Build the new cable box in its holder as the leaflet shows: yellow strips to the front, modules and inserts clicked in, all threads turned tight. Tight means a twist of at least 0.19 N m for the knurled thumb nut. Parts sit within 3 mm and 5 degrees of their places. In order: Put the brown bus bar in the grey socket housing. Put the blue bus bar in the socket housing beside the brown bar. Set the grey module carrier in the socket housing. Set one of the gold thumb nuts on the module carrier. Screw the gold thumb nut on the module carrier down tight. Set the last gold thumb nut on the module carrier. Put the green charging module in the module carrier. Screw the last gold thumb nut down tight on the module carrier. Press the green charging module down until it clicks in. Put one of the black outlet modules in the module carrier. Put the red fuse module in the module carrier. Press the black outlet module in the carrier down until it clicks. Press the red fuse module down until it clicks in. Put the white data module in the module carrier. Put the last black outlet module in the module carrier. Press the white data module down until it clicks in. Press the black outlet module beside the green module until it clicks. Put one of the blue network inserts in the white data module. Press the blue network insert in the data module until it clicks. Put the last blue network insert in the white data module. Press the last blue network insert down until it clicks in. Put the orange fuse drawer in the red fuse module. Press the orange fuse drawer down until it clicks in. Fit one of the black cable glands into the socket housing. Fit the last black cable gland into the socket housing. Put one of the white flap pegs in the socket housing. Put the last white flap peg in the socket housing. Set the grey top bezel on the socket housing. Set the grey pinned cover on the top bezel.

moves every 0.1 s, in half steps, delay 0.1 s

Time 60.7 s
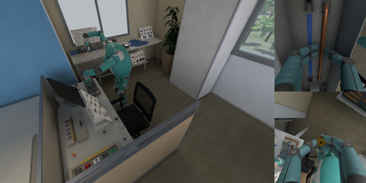C541 R305676709500600500549500587014t500484645i512516646m488515646e342629773 L326759587516598510582481554016t500519645i512486646m488486646e380676552

Lt500500501i500498500
Lt500499500i500501500m500501500
Lt500494499i500504499m500504499
Lt500491497i500507498m500507498
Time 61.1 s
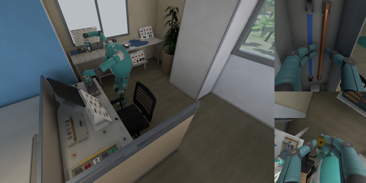C541 R305676709500600500549500587014t500484645i512516646m488515646e342629773 L326759587517598510582481554020t500521645i512484646m488484646e380676552

Rt500511496m500495499 Lt500491497i500506498m500507498
Lt500501502i500496501m500496501
L498500499t500504503
L497500498t500505503
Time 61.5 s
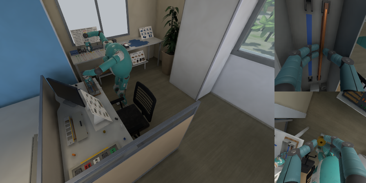C541 R306676709500600500549500587014t500485645i512517646m488516646e342629773 L326759587516598510582481554011t500516644i512487645m488487646e380676552

Rt500511495i500491497m500493497 L497500498
L497498498
hold
L498498499
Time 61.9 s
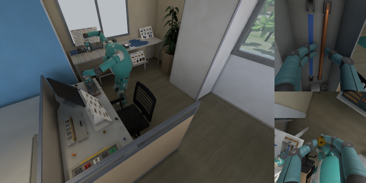C541 R305676709500600500549500587014t500485645i512517646m488516646e342629773 L326759587516598510582481554019t500520647i512484646m488483646e380676552

Ri500490496m500492497 Lt500499499
hold
hold
Lt500499499
Lt500498499
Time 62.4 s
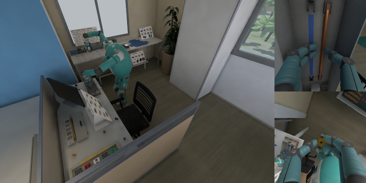C541 R305676709500600500549500587014t500485645i512517646m488515646e342629773 L325758587516598510582481554018t500518645i512484646m488483646e380676552

Lt500498500
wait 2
L500464500t500500499i500498500m500499500
L500426500
L498410499t500501500i500499500
L502418501
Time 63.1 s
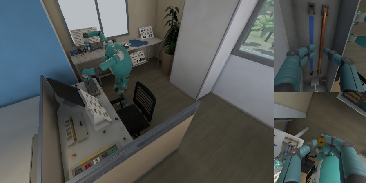C541 R305676709500600500549500587014t500485645i512517646m488515646e342629773 L325750587516598509582482554018t500518645i512482646m488483647e380671550

L500450500
L500486500
hold
hold
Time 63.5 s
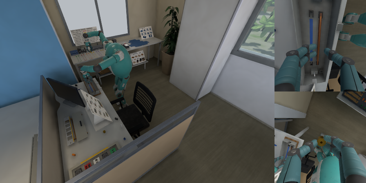C541 R305677709500600500549500587014t500485645i512517646m488515646e342629773 L325739587516598509582481554020t500519645i512482646m488482647e381665548

B500500499
B507497489
B518492472
B528487455
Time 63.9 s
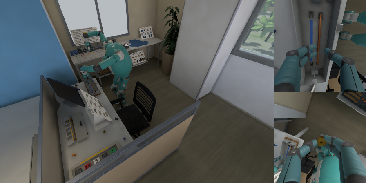C541 R306676710500600500550500587014t500485645i512517646m488515646e342629774 L324739588516598509583481553020t500519645i512482646m488482647e378665548

L492504502501500498500 B535484445
B536484444
B531486451
B522490465
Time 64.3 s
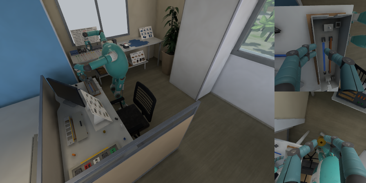C541 R298677726500600500563500578014t500485645i512517646m488515646e345629783 L298739602518598507590481539020t500519645i512482646m488482647e346665554

B510495483
hold
hold
hold
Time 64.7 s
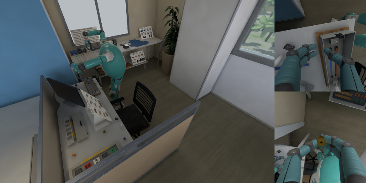C541 R296677733500600500568500573014t500485645i512517646m488515646e347629787 L287739610519598506592481533020t500519645i512482646m488482647e333665559

hold
hold
L498500499
hold
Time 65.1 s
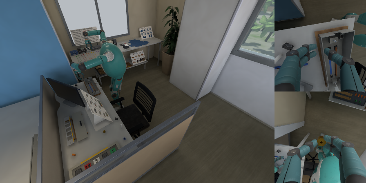C541 R297677733500600500568500574014t500485645i512517646m488515646e347629787 L288739609518598506592481533020t500519645i512482646m488482647e333666558

hold
hold
L496500495500484500500
L494500490502466501500
